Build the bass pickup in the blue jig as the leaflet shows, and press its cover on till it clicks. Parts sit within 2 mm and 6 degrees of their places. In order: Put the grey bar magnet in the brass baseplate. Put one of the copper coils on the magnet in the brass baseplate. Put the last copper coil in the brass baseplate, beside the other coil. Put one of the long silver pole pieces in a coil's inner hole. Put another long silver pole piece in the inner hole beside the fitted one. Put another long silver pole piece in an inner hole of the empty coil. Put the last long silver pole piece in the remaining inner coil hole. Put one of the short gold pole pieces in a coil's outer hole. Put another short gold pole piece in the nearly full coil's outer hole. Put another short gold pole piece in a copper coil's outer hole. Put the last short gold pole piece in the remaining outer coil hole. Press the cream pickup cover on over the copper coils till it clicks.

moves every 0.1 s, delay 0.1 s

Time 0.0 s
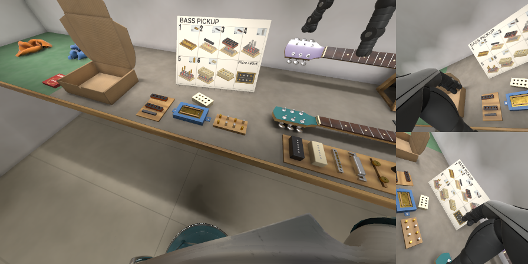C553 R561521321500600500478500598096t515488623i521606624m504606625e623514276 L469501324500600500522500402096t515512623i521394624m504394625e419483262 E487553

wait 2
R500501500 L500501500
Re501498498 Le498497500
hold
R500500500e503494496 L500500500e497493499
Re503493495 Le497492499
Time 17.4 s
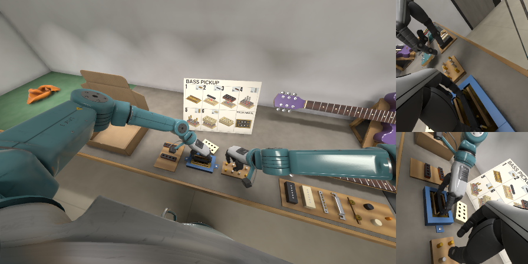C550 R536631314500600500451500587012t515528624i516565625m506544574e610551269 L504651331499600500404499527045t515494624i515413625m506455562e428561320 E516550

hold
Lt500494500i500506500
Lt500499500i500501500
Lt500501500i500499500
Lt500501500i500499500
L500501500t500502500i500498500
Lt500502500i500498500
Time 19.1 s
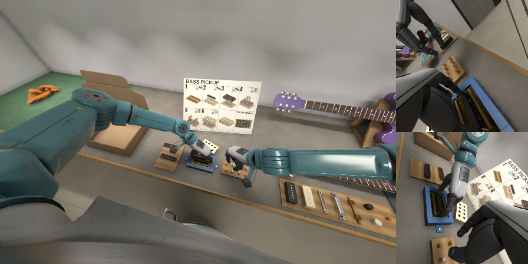C550 R536631314500600500451500587012t515528624i516565625m506544574e610551269 L505650330499600500404499527049t515497624i515409625m506457568e429560320 E516550

L495484500t501503500i500497500m500500504
L481481503t500509500i499491500m500500503e480484499
L465484505500501500500t500513499i500487499e469485495
L454491507t500512499i500489499
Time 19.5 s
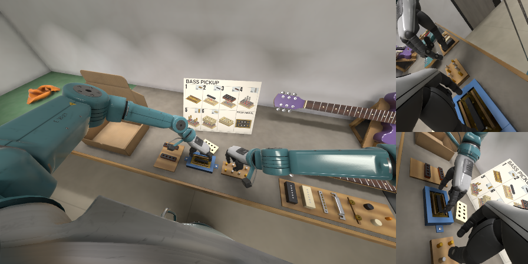C550 R536631314499600500451500587012t515528624i516565625m506544574e610551269 L500644331500600501404499527058t515503624i515403625m506457573e421555320 E516550

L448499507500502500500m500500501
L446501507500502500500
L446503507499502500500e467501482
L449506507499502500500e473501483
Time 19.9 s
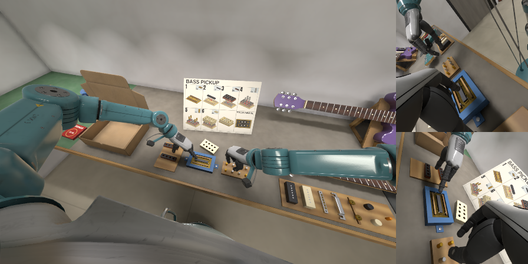C550 R536631314500600500451500587012t515528624i516565625m506544574e610551269 L481642334500600501404500529071t515512623i515396624m506457574e408555314 E516550

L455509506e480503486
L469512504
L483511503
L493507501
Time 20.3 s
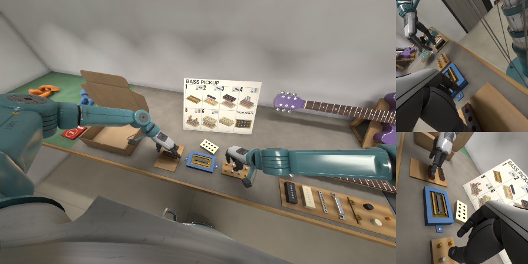C550 R536631314500600500451500587012t515528624i516565625m506544574e610551269 L462647336500600500405500531071t515512623i515396624m506457574e399557308 E516550

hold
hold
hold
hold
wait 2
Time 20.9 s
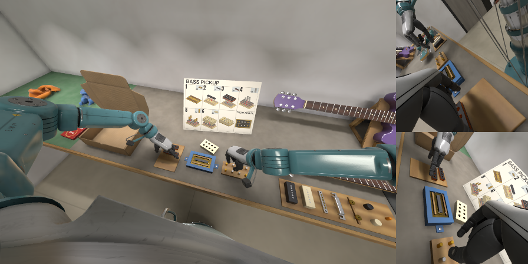C550 R536631314500600500451500587012t515528624i516565625m506544574e610551269 L461648336500600500405500531071t515512623i515396624m506457574e399557308 E516550

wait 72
L502499507500501500500
L505498513500502500500
L507499517500502500500
L506501516500502500500
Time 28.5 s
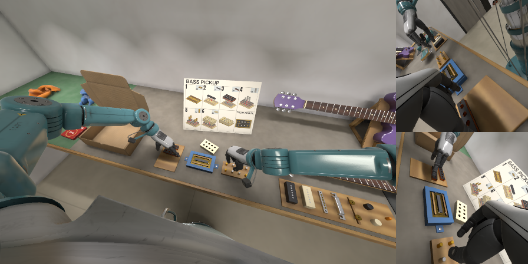C550 R536631314500600500451500587012t515528624i516565625m506544574e610551269 L463647340500600500405500532071t515512623i515396624m506457574e401558309 E516550

L503501510
L501500504
L500500501
hold
hold
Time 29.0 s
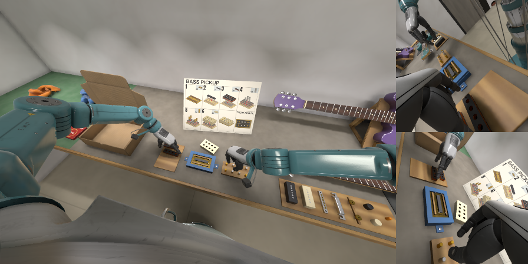C550 R536631314500600500451500587012t515528624i516565625m506544574e610551269 L464647343500600500406500534071t515512623i515396624m506457574e404559311 E516550

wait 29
L500504500
L500509500
L500511499
L500510499t500493501i500504501
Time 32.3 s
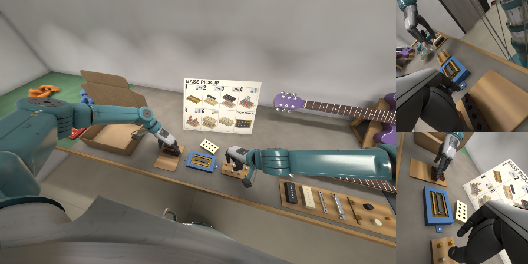C550 R536631314500600500451500587012t515528624i516565625m506544574e610551269 L464650343500600500406500534071t515512623i515396624m506457574e405561311 E516550

L500509500t500487501i500509501
L500508500t500490502i500509501
L500505500i500501500m500500499
Lt500490502i500505501m500500497
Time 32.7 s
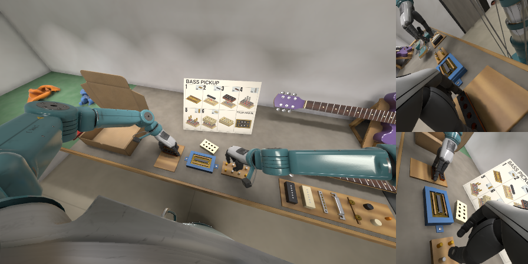C550 R536631314500600500451500587012t515528624i516565625m506544574e610551269 L464653343500600500406500534058t515504624i515406627m506457574e406563311 E516550

Lt500483502i500510501
Li500510501m500500497
Li500510501m500500497
Lm500500497
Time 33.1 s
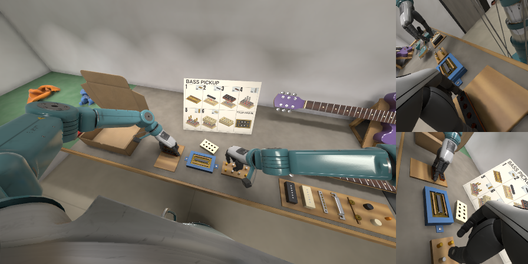C550 R536631314500600500451500587012t515528624i516565625m506544574e610551270 L464653343500600500406500534057t515503625i515407627m506457571e406563311 E516550

Lm500500497
L499501500m500500497
L499494500
L501485500m500500497e495487502
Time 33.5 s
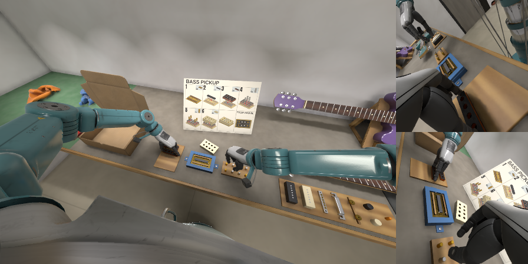C550 R536631314500600500451500587012t515528624i516565625m506544574e610551269 L464653343500600500406500534057t515503625i515407627m506457567e406563311 E516550

L513475497e496481504
L527472493500499500500e501481506
L542481490500497500500m500499498e512488510
L551493488500497500500e523496513
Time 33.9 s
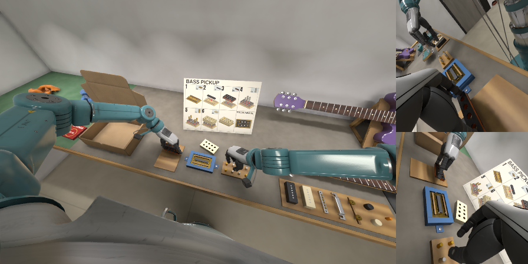C550 R536631314500600500451500587012t515528624i516565625m506544574e610551269 L471643341500600500405500532057t515503625i515407627m506457564e407556314 E516550

L555500486500498500500e531501515
L555500487500498500500e535499515
L552500487500497500500
L545500489
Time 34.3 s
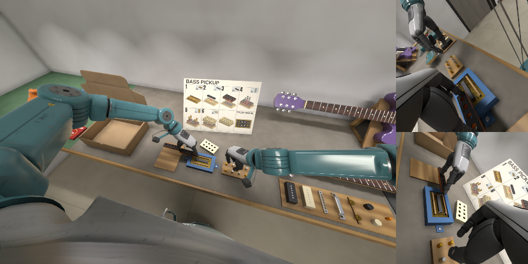C550 R536631314500600500451500587012t515528624i516565625m506544574e610551269 L494643336499600500404499529057t515503625i515407627m506456563e421555319 E516550

L531505492500498499500
L516509496
L506507498
hold
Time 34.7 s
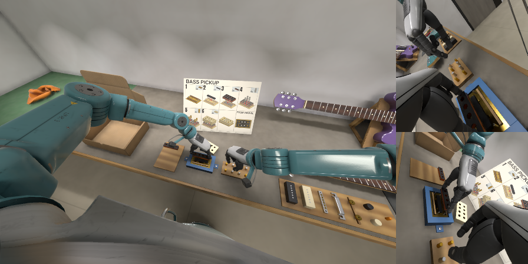C550 R536631314500600500451500587012t515528624i516565625m506544574e610551269 L505645333500600500404500527057t515503625i515407627m506456563e428557321 E516550

hold
hold
L500499500
L500498500
hold
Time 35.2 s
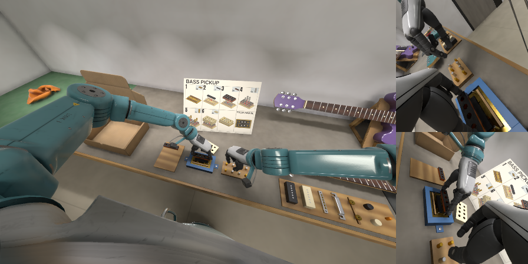C550 R536631314500600500451500587012t515528624i516565625m506544574e610551269 L506645333500600500404500527057t515503625i515407627m506456563e428557321 E516550

L499499500
L499501500500500499500
L500503500
L500505500
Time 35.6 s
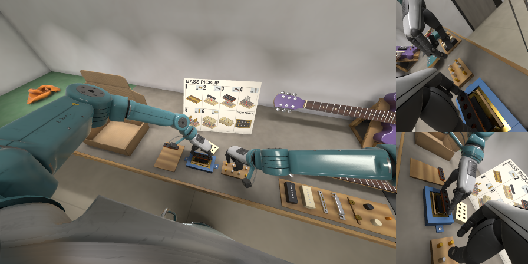C550 R536631314500600500451500587012t515528624i516565625m506544574e610551269 L506645333501600500404501527057t515503625i515407627m506456563e427558320 E516550

L500505499
L500506499
L500506500
L500505500
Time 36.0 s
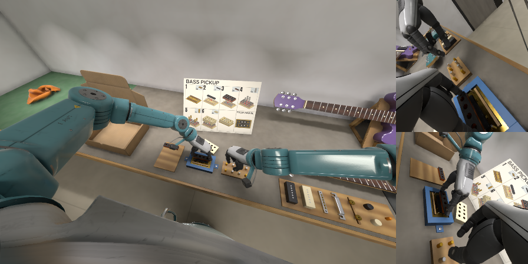C550 R536631314500600500451500587012t515528624i516565625m506544574e610551269 L506648333501600500404501527057t515503625i515407627m506456563e428560320 E516550

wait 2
Lt501487502i500508501m500499500
Lt500494501i500503501
Lt500501500i500499500m500501500
Li500498500m500501500
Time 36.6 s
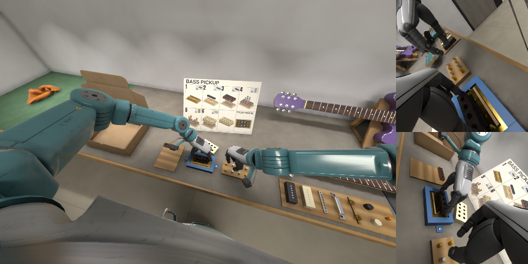C550 R536631314500600500451500587012t515528624i516565625m506544574e610551269 L506648333501600500404501527059t515505625i515407627m506455563e428560320 E516550

Lt500501500i500498499
Lt500501500
Li500498499
hold
Li500496499
hold
Li500496499
Li500496499
Li500496499
Li500498499
Lt500502499i500496499m500501505
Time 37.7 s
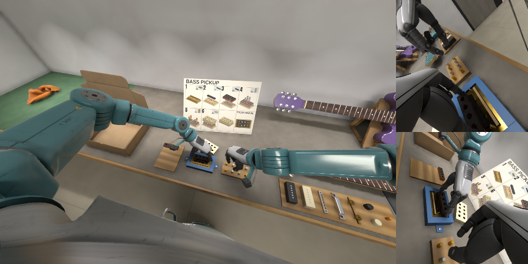C550 R536631314500600500451500587012t515528624i516565625m506544574e610551269 L506648333501600500404501527061t515507624i515405627m506456563e428560320 E516550

Li500495499m500501506
Lt500503499i500494498m500500506
Li500495499m500500506
Lm500500505
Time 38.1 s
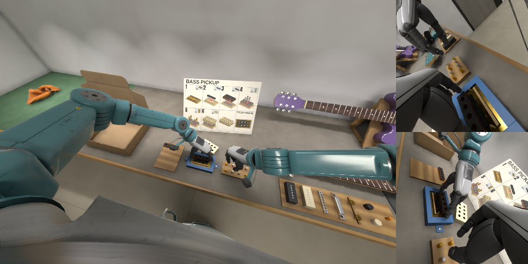C550 R536631314500600500451500587012t515528624i516565625m506544574e610551269 L506648333501600500404501527066t515509623i515400625m506457570e428560320 E516550

Li500497499
Lm500499502
Li500499500
hold
hold
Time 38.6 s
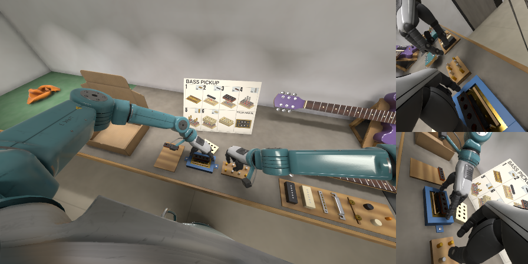C550 R536631314500600500451500587012t515528624i516565625m506544574e610551269 L506648333501600500404501527069t515510623i515396624m506456574e428560320 E516550

hold
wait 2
L500494500
L498486501e497487503
L485484508t500502499i500498499
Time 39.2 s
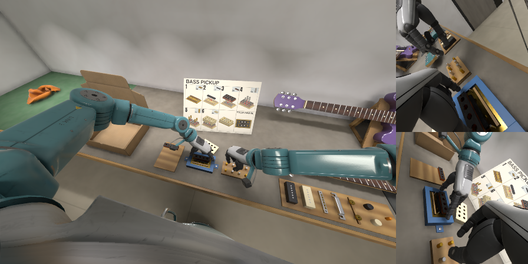C550 R536631314500600500451500587012t515528624i516565625m506544574e610551269 L506647333501600500404501527069t515510623i515397624m506456574e427558320 E516550

L468488516
L456494522t500502500
L451499524500500501500e472501490
L450502524e476501491
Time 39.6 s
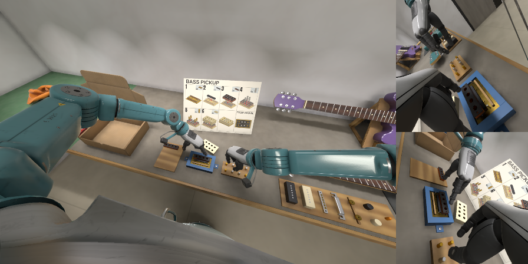C550 R536631314500600500451500587012t515528624i516565625m506544574e610551269 L492642340501600500404501527070t515512623i515399625m506456574e416557317 E516550

L450501525e479501491
L450504524e484504492
L453507523
L465511517
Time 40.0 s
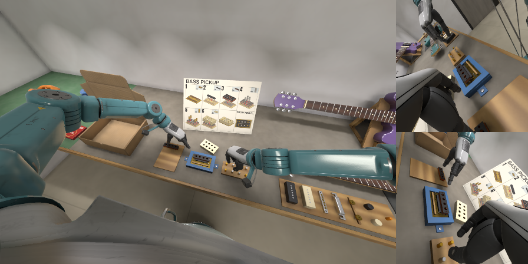C550 R536631314500600500451500587012t515528624i516565625m506544574e610550269 L471643350501600500404501527070t515512623i515399625m506456574e409558314 E516550

L479512510
L490509505
hold
hold
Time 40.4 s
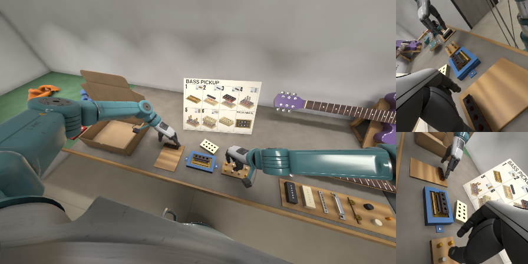C550 R536631314500600500451500587012t515528624i516565625m506544574e610551269 L462647354501600500404501527070t515512623i515399625m506456574e409561313 E516550

hold
L501504500
L501508499
L500510499
L500510500t500498501i500502501
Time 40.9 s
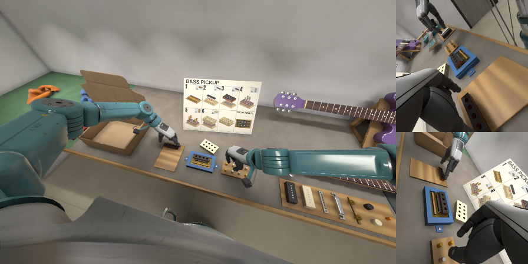C550 R536631314500600500451500587012t515528624i516565625m506544574e610551269 L462649354500600500404500527070t515512623i515399625m506456574e410563313 E516550

L500510500t500492501i500507500
L501508500t500488501i500510500
L500505500t500487501i500503500
Lt500495501i500500499
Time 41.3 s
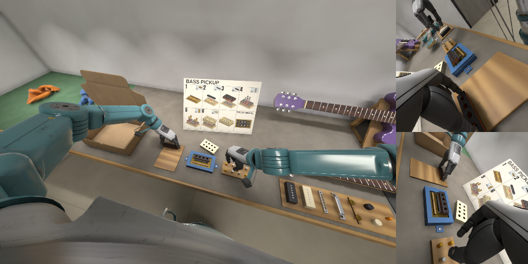C550 R536631314500600500451500587012t515528624i516565625m506544574e610550269 L462653354500600500404500527059t515505624i515407625m506456574e412565313 E516550

Lt500499501i500507501m500500499
Lt501497501i501516502m500500497
Lt501488502i501519501
Lt501485503i501515501m500500497
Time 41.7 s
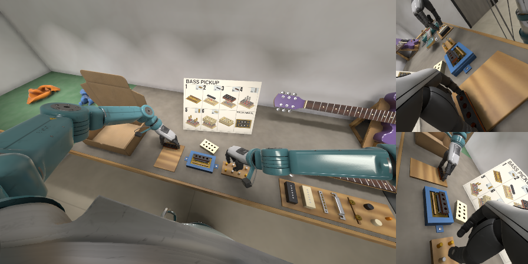C550 R536631314500600500451500587012t515528624i516565625m506544574e610551269 L463653354500600500404500527059t515506625i515409626m506456572e412565313 E516550

Lt500484502m500500497
L500499500m500500497
L500493500m500500497
L501485499t500486502m500500497
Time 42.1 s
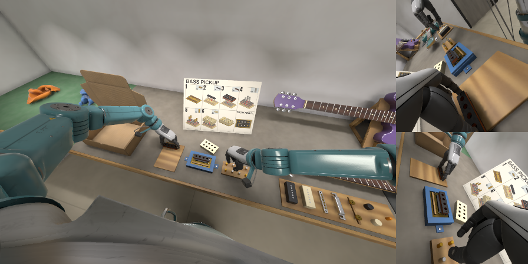C550 R536631314500600500451500587012t515528624i516565625m506544574e610551269 L462653354500600500404500527057t515504625i516408626m506456568e411565313 E516550

L509476494e490481502
L520472488m500500497
L531480481
L540492475
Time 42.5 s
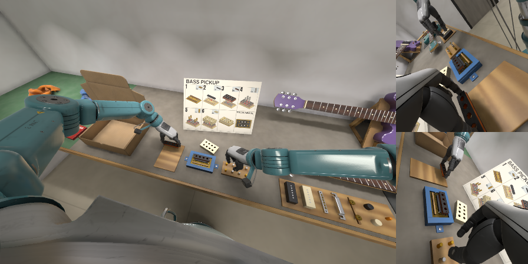C550 R536631314500600500451500587012t515528624i516565625m506544574e610551269 L468643350500600500404500527057t515505625i516409626m506456565e408557313 E516550

L544499472m500499498e513495508
L545500472e518494510
L545500472
L545500472
